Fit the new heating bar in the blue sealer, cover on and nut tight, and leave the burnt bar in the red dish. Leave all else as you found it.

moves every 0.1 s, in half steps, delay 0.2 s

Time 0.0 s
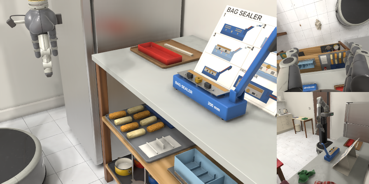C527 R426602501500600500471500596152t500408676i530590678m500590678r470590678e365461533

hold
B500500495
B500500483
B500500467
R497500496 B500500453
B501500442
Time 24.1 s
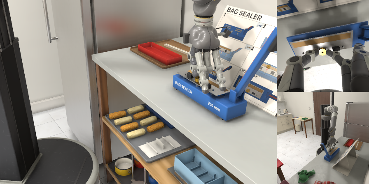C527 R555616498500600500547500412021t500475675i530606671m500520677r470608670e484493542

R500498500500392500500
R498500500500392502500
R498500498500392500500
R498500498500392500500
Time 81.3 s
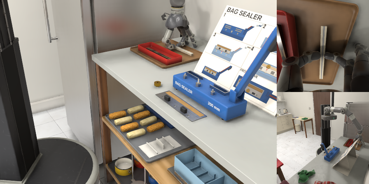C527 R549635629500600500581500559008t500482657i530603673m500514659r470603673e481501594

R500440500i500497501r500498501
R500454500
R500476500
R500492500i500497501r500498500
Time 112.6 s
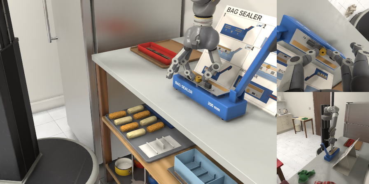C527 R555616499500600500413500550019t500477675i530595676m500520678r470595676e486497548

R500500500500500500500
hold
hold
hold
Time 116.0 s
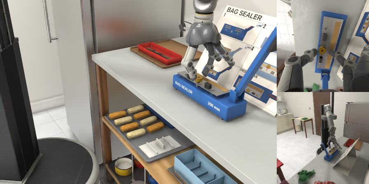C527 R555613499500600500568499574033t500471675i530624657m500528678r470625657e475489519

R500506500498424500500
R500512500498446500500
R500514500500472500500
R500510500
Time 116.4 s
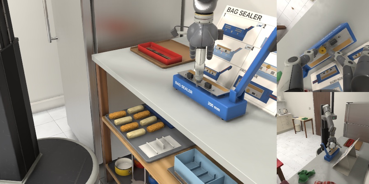C527 R555614499500600500508500600033t500471675i530624657m500528678r470625657e474491516

R500502500500498500500
R500500500500500500500
hold
hold
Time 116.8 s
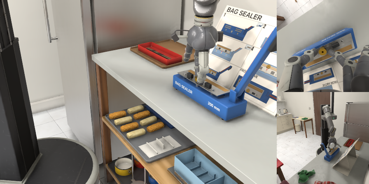C527 R555616499500600500500500600033t500471675i530624657m500528678r470625657e474492516

Rt500504500m500495500
R498500500500502500500
Rt500504500m500495500
R500498500500504500500t500504500m500495500
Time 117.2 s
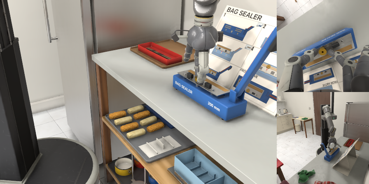C527 R555616499500600500501500600028t500473675i530624657m500524678r470625657e474492516

R500498500500508500500t500499500m500495500
R500500502500516500500t500501500m500498499
R500500502500538500500t500504499i500498501m500493497r500497503e500500500
R500500500500562500500t500509497i500494505m500488495r500493506
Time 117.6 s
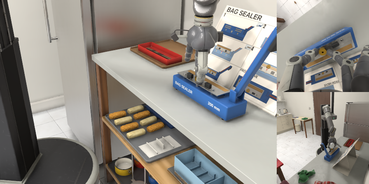C527 R555616499500600500508500600024t500474676i530624657m500521678r470625657e474492516

R500500500500584500500t500510496i500491507m500487495r500493506
R502498500500598500500t500510497i500492506r500492506
R502498500500602500500i500495504m500488496r500492506
R500498500500602500500i500498501r500492506
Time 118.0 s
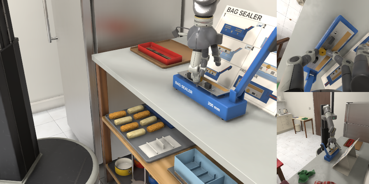C527 R555616499500600500564500577020t500476675i530611668m500519677r470617663e475492518

R500498500500604500500r500492505
R500500500500604500500r500492505
R500498500500602500500i500495503r500494504
R500498502500602500500i500494504r500493504
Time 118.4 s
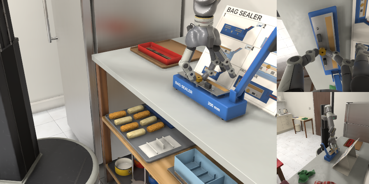C527 R555616499500600500600500506020t500476675i530608670m500519677r470607670e477491523

R500500502500604500500
R500500502500606500500r500498501
R500500502500606500500r500498501
R500500502500608500500i500501499r500498501
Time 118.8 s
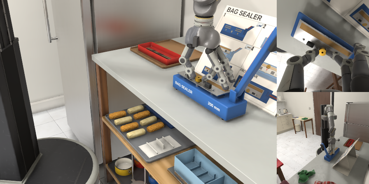C527 R555616499500600500573500432020t500476675i530603673m500519677r470601674e479491528

R500500502500608500500
R502500502500608500500i500500499
R500500502500608500500i500498501r500499500
R500500502500606500500i500496502
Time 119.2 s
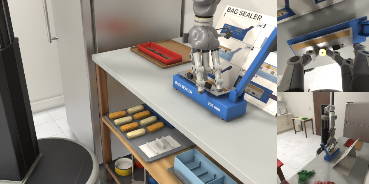C527 R555616498500600500497500400020t500476675i530603673m500520677r470599675e482491534

R500500502500608500500i500495502r500498500
R500500502500608500500r500497501
R502500502500608500500i500497501r500497501
R502500502500608500500i500497501e505508522
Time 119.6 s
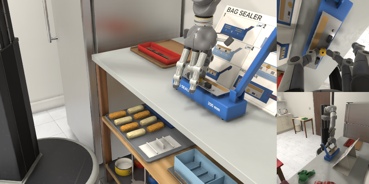C527 R555616499500600500424500435020t500477675i530598675m500520677r470596675e483493540

R502500504500608500500
R500500504500608500500
R502500504500608500500
R502500502500584500500
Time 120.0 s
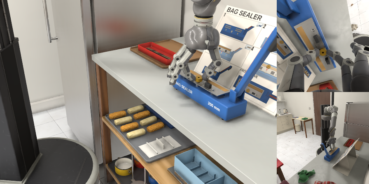C527 R555616499500600500401500514020t500477675i530595676m500521678r470595676e485495545

R502500502500538500500
hold
hold
R500500500500500500500
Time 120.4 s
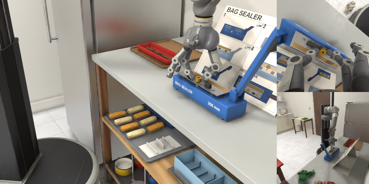C527 R555616499500600500414500551020t500477675i530595676m500521678r470595676e485497548

hold
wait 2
R500500500500500500500
hold
hold
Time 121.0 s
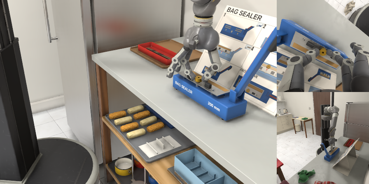C527 R555616499500600500414500551020t500477675i530595676m500521678r470595676e485497548

hold
Rt500507498
R502498502500498500500t500503499m500494498
R502498504500496500500t500499500m500501500
R502494504500492500500t500498500m500502500
R502488502500486500500t500497500m500502500
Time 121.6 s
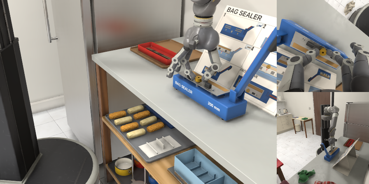C527 R555616499500600500414500551021t500477675i530595676m500521678r470595676e485497548

R500486500500468500500t500496500m500503500
R498490498500446500500i500502499m500503500r500502499
R498494498500420500500t500497500i500514492m500503500r500515492
R498498500500400500500t500498500i500520489m500502500r500520489
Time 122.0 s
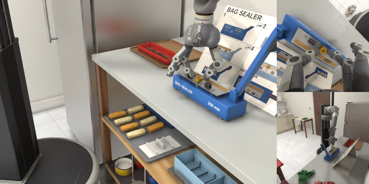C527 R555614499500600500406500533027t500474676i530595676m500524678r470595676e485494547

R500500500500392500500t500498500i500518489r500520488
R500498498500390500500i500513491m500501500r500514490
R500498498500390500500i500511492r500510492
R500500500500392500500i500508494
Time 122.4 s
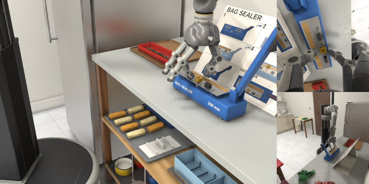C527 R555613499500600500410500457032t500471676i530614665m500527678r470616664e483491541

R500500500500392500500i500504496r500504497
R500500500500392500500i500501499r500502498
R500500500500392500500i500503497
R500500500502394500500i500503497
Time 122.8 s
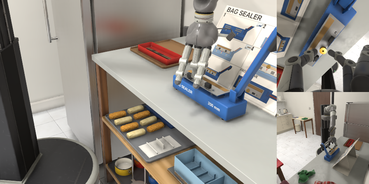C527 R555613499500600499473500404033t500470676i530622660m500527678r470624658e482489536

R500500500500394500500i500504496
R500500500500392500500
R500498500500394500500
R500500500500398500500
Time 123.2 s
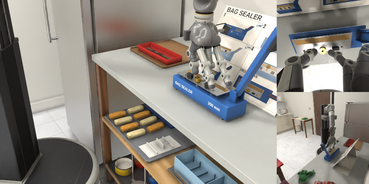C527 R555613499501600500554499416033t500470676i530621660m500527678r470624657e479488530

R500500500500398502500
R500500500500396502500
R500500500500396500500
R498500500500398500500
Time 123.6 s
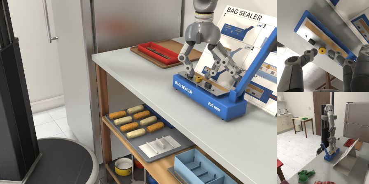C527 R555613499500600500598500482033t500470676i530621660m500527678r470624657e478489525

R498500500500398500500
R500500502500398500500
R500500500500396500500
R498500500500396500500
